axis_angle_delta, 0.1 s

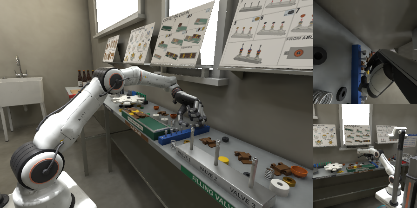R 649 -191 48, -62 -34 -71, 41 -91 9, 8, tips 24 45 154, 25 88 157, 9 62 105, -14 57 94, -30 56 85. Base. Camera -39 -573 364, 72 64 -25, 67 -75 1

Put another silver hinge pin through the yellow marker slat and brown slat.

position: 0.0 0.0 0.0; gripper: 0.7; thumb: 0.0 0.2 0.0; index: 0.0 -0.3 0.0; middle: -0.1 0.0 0.0; ring: 0.0 0.0 0.0; little: 0.0 0.0 0.0
base: 0.0 0.0 0.0
